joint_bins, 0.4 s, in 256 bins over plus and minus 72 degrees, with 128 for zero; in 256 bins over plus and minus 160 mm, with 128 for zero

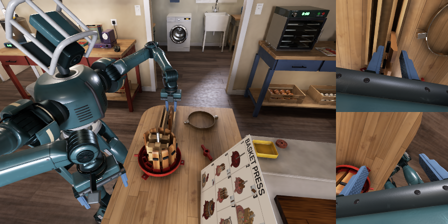R joints 134 61 -124 118 -70 85 85, 385 -272 1003, 1 1 -100, -57 -82 -1, 106. L joints 121 69 -123 122 -83 81 -25, 372 300 920, 0 1 -100, 97 26 0, 34. Torso joints 343. Base. Camera 665 -440 1504, -31 73 -61, 93 38 -2

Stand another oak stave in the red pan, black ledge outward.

128 128 128 128 128 128 128 245 126 128 129 128 127 128 128 0 128 128 128 128
